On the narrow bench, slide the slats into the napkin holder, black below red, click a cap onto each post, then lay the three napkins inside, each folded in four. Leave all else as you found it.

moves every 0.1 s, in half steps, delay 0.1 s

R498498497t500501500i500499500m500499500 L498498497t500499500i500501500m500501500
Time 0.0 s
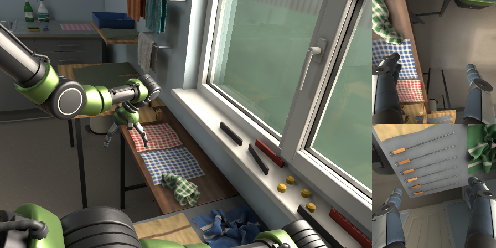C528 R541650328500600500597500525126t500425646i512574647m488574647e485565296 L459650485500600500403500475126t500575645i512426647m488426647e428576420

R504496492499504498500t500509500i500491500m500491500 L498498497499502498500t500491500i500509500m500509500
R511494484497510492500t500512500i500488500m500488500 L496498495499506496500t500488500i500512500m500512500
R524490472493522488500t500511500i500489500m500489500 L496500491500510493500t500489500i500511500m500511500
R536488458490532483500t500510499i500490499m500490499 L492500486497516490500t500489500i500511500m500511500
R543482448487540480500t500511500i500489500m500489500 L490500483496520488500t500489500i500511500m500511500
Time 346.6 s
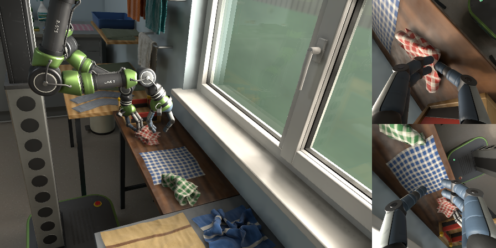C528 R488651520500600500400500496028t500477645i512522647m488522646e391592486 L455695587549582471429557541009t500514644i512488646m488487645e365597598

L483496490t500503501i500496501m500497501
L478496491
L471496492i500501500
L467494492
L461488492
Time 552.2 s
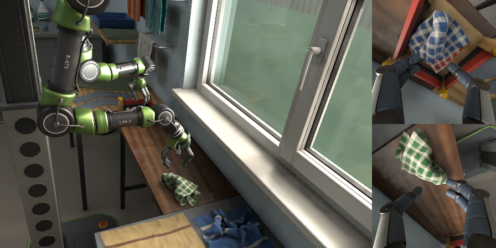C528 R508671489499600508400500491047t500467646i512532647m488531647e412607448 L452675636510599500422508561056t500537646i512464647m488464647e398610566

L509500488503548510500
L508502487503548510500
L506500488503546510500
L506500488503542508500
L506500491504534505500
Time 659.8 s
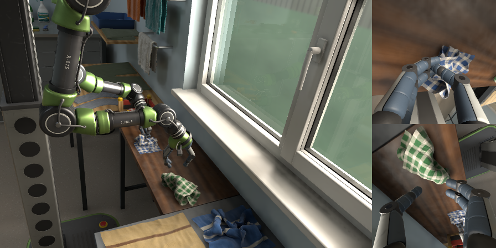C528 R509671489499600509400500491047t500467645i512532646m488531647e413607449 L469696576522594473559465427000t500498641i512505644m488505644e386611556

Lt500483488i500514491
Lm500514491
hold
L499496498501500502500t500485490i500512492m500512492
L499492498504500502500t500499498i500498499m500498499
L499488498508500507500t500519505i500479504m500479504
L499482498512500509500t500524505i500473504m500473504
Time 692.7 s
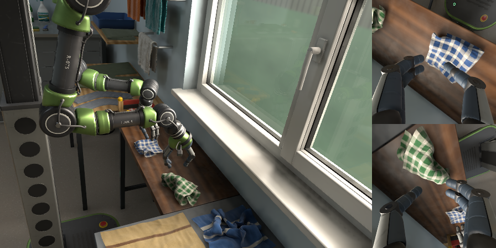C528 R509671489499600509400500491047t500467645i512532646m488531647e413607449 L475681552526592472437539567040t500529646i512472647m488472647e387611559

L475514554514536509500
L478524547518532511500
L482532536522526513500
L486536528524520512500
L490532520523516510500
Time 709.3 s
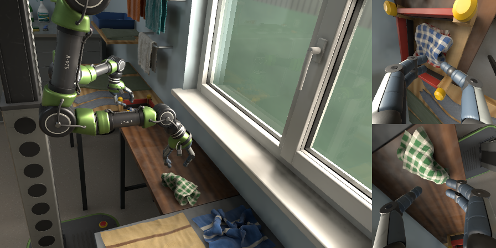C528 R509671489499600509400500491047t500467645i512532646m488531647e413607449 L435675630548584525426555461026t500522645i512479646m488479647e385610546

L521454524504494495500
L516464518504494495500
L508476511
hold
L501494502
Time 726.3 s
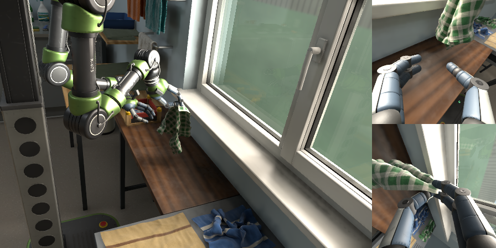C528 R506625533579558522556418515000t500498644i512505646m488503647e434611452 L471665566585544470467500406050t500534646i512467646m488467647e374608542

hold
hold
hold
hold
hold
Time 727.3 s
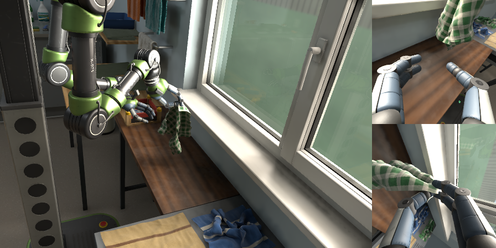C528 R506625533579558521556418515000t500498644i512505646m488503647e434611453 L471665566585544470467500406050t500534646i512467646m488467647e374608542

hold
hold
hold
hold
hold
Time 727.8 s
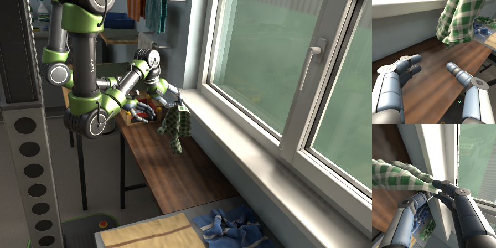C528 R506625533579558521556418515000t500498644i512505646m488503647e434611453 L471665566585544470467500406050t500534646i512467646m488467647e374608542

hold
hold
hold
hold
hold
hold
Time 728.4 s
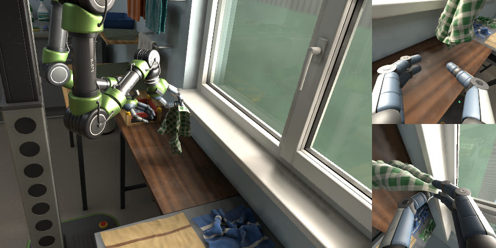C528 R506625533579558521556418515000t500498644i512505646m488503647e434611453 L471665566585544470467500406050t500534646i512467646m488467647e374608542

hold
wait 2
R500498500 L502498499 B499500500
R504498502 L504498502 B497499500
R508498507 L509498506 B495499500
R512498509 L513500508 B492499500
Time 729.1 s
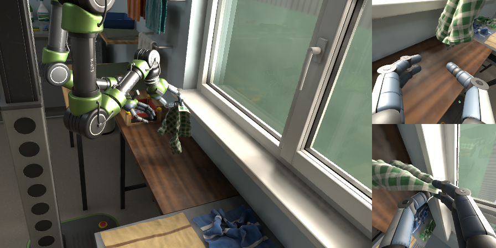C528 R506625533579558521556418515000t500498644i512505646m488503647e433611453 L471665565585544470467500406050t500534646i512467646m488467647e374608542

R516498511 L517500510 B490499500
R520500513 L521500514 B488498500
R525500516 L523498518 B487497500
R529500518 L528498521 B486497500
R533498520 L531498522 B485497500
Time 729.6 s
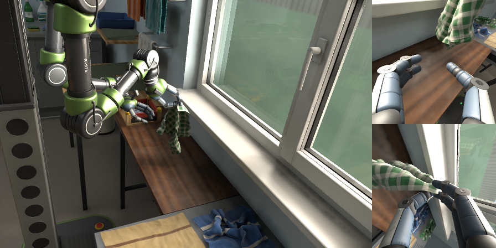C528 R505625532579558521556418515000t500498644i512505646m488503647e431611453 L471665565585544470467500406050t500534646i512467646m488467647e372609542

R533498520 L534498522 B485498500
R532498523 L534498522 B484497500
R532498523 L534498522 B484497500
R532498523 L532498523 B484497500
R533498520 L533498520 B484498500
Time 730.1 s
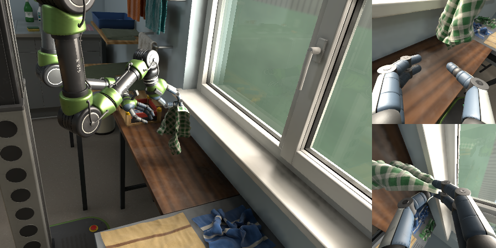C528 R505626532579558521556418515000t500498644i512504646m488503647e428611455 L471665565585544470467500406050t500534646i512467646m488467647e371610543

R533498520 L531498522 B485498500
R530498520 L530500520 B486497500
R526498518 L526500518 B488497500
R524500515 L524500515 B490498500
R518500511 L518498511 B492499500
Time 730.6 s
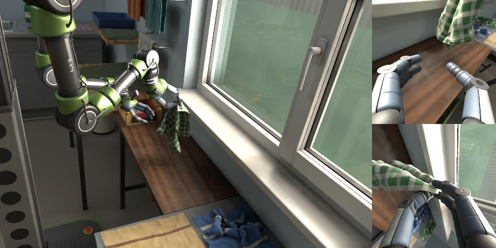C528 R505625532579558521556418515000t500498644i512505646m488503647e426610456 L471665565585544470466500406050t500534646i512467646m488467647e370611544

R513500508 L514498509 B494499500
R508498507 L509498508 B496499500
hold
hold
hold
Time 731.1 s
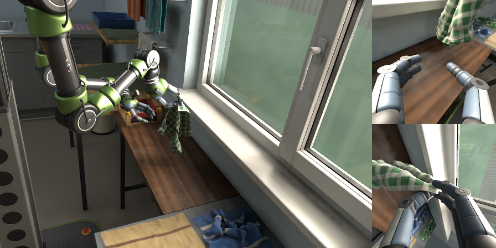C528 R505625533579558521556418515000t500498644i512505646m488503647e425610457 L471665565585544470467500406050t500534646i512467646m488467647e370611544

hold
hold
hold
hold
hold
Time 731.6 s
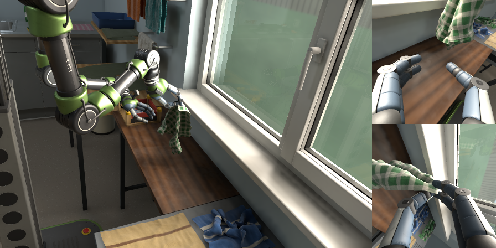C528 R505625533579558521556418515000t500498644i512505646m488503647e425610457 L471665566585544470467500406050t500534646i512467646m488467647e370611544

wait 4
R499498498504502502500 L499498498506502498500t500495500i500505500m500505500
R498498501505506504500 L499498496514504495500
R500498503510510507500 L500496493524506489500t500495500m500505500
R499498506514514509500 L498496491532506486500
R499498506516514511500 L498498491536508485500t500489497i500508498m500508498
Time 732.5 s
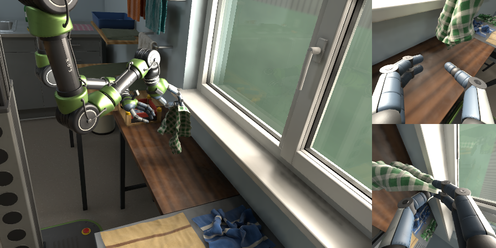C528 R505625533578558521557419512000t500498644i512505646m488503647e426610457 L472664565585544471465506406041t500530646i512471646m488471647e369611544

R499498506518516511500 L498496491541508484500t500497500i500502500m500502500
R499498506518516511500 L500496490541510484500t500491498i500506499m500507499
R499498506518516511500 L498496491541510484500t500504501i500498501m500498501
R499498506518516511500 L500496490540510483500
R500498507518516511500 L498498491540508483500
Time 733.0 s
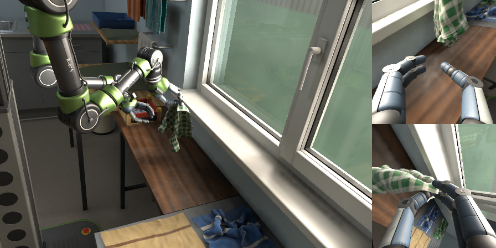C528 R506625534576562520564423496000t500498644i512505646m488503648e427609458 L472664564588541477462533414028t500522644i512477646m488477646e365610540

R499498506518516511500 L498498491541508482500
R499498506518516511500 L498496491542508483500
R499496506518516511500 L498496491541510484500
R499496506518516511500 L500496490541510484500
R500498507520516513500 L500498490541510484500
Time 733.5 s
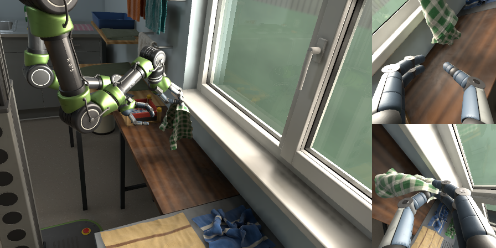C528 R506625536573566519568430480000t500498644i512505646m488503648e428609459 L472664563591537483462560429036t500527645i512474646m488474647e359610537

R500498507520516513500 L501496492541510484500
R499498506518518511500 L500496493541508484500
R499498506518518511500 L498496491540508483500
R498498507518516511500 L498498491541508484500
R499498506518516511500 L498498491541510484500
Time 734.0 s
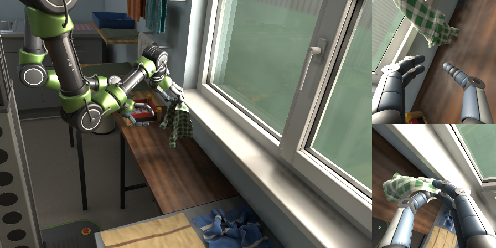C528 R506625538570569519570439464000t500498644i512505646m488503648e428609459 L472663562594531486466580451036t500527645i512474646m488474647e354609535

R499498506518516511500 L500496493541510484500
R499498506518516511500 L500496493540510483500
R499498506518516511500 L498498491541510484500
R499498506517514510500 L498498491542510489500
R498498504517514510500 L500498493539508488500
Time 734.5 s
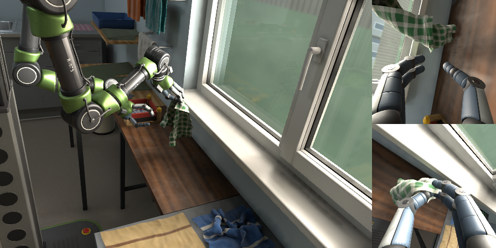C528 R506625539566572520570450449000t500498644i512505646m488503648e429609459 L472663560596525487473594477036t500527645i512474646m488474647e349608535

R498498504514514509500 L500498493535506486500
R498498504513512508500 L498498494526506485500
R500498503510510507500 L498498494519504486500
hold
hold
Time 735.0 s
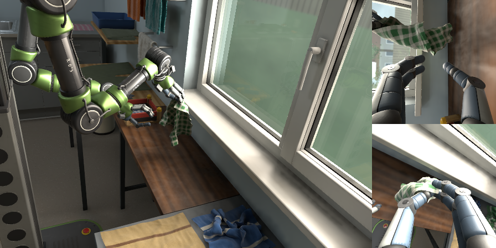C528 R506625540564574522568459439000t500498644i512505646m488503648e429609458 L473662559597519488481598500036t500527645i512474646m488474647e346607535

hold
hold
hold
hold
hold
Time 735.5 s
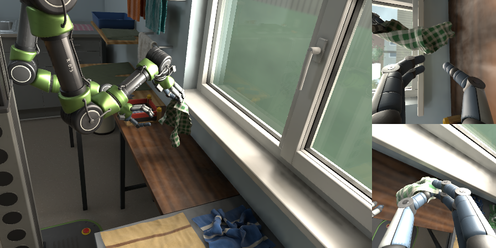C528 R506625540563574522567461437000t500498644i512505646m488503648e429609458 L473662559598517488483598502036t500527645i512474646m488474647e345607535

hold
L500498497
hold
hold
hold
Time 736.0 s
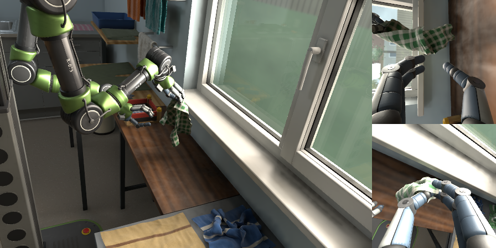C528 R506625540563574522567461437000t500498644i512505646m488503648e429609458 L473662559598517488483598502036t500527645i512474646m488474647e345607535

hold
hold
hold
hold
hold
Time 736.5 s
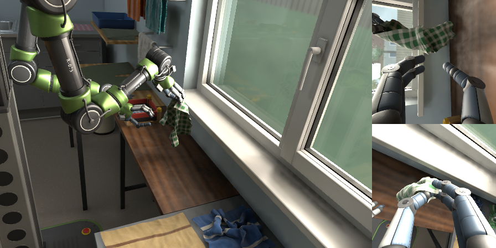C528 R506625540563574522567461437000t500498644i512505646m488503648e429609458 L473662559598517488483598502036t500527645i512474646m488474647e345607535

hold
hold
hold
R496494505502504499500 L497494500502496496500
R494490512502510499500 L497490502501490492500
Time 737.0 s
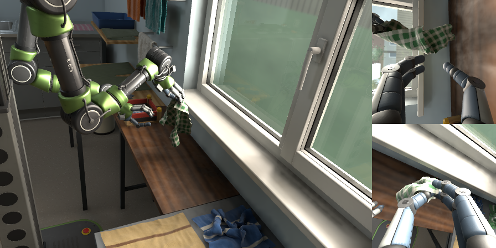C528 R506625540563574522567461437000t500498644i512505646m488503648e429609458 L473662559598517488483598502036t500527645i512474646m488474647e345607535

R491482522502516499500 L496482505501482484500
R492476529500522500500 L493476508500476480500
R491472534500526500500 L494470509500472477500
R490468537500528500500 L496468511499470476500
R489470538500528500500 L498466511499470476500
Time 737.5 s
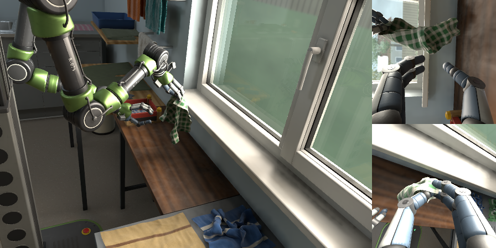C528 R505622544566574515560461430000t500498644i512505646m488503648e430608462 L472659560600508499492600501036t500527645i512474646m488474647e341606536

R490468537500528500500 L498468511496470475500
R490470537500528500500 L501466512496470475500
R490468537502528499500 L504466512494470475500
R489470536502526499500 L507466512494470475500
R489468536502526499500 L508466514492470476500
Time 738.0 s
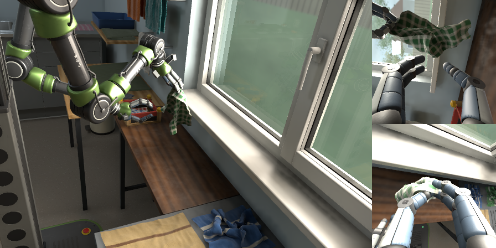C528 R503616552567574502546461420000t500498644i512505646m488503648e433606471 L472652564598493520507600500036t500527645i512474646m488474647e338605540

R489468536501526502500 L511466514491470474500
R490468537501528502500 L512464516491470474500
R490470537501528502500 L513464518491470474500
R490468537500528500500 L516462518491470474500
R490468537500528500500 L517462520488470474500
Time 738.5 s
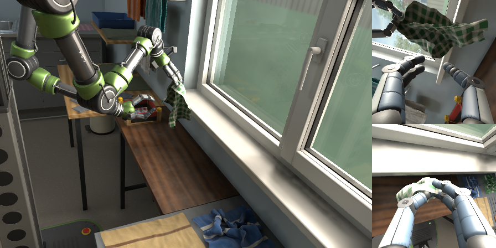C528 R502611559566574490531461413000t500498644i512505646m488503648e435602481 L475646567590479539524597497036t500527645i512474646m488474647e341606545

R491468534500528500500 L519464518486470475500
R492472533500526500500 L519466518488472477500
R493474530502524499500 L518468517489474478500
R494478525502520499500 L515474514490478483500
R494480519502514499500 L510480510492484486500
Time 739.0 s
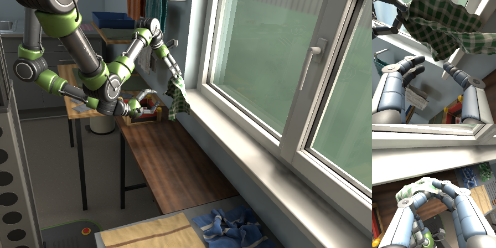C528 R500605566563574478514461409000t500498644i512505646m488503648e437596492 L478639572576470558540592496036t500527645i512474646m488474647e349608547

R494488509500510500500 L506486505494490492500
R495492504
R497496500500502500500
hold
hold
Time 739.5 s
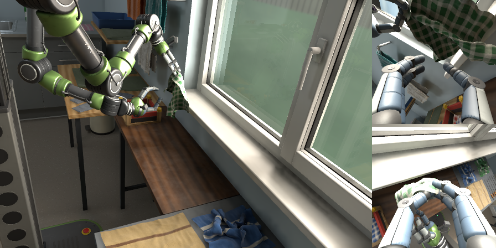C528 R499603569562574474508461408000t500498644i512505646m488503647e437593496 L479637574570468564545589496036t500527645i512474646m488474647e352609548

hold
hold
hold
R498498494
hold
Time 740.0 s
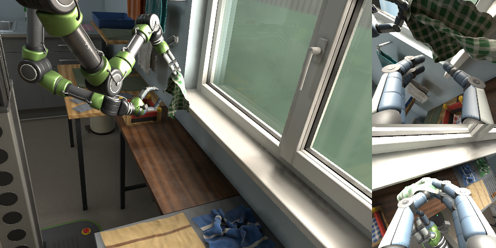C528 R499603569562574474508461408000t500498644i512505646m488503647e437593496 L479637574569468564545589496036t500527645i512474646m488474647e352609548

hold
hold
hold
hold
hold
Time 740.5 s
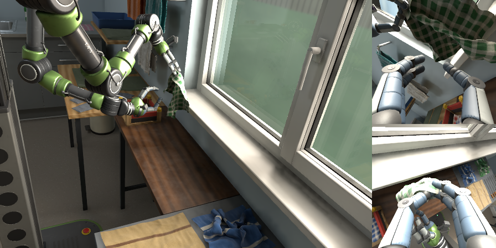C528 R499603569562574474508461408000t500498644i512505646m488503647e437594495 L479637574570468564545589496036t500527645i512474646m488474647e352609548

hold
hold
hold
hold
hold
